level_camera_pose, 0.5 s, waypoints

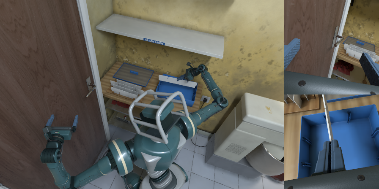R 360 892 1043, -70 68 20, 26 -1 97, 2. L -366 722 495, -6 7 100, 100 5 6, 110. Base. Camera 1066, 4 73 69, 100 -5 0
R590723511430568520526499597002 L408681374494507600600505506110 B500500500

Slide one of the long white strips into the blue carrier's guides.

R590723511430569519526499597000 B475500454
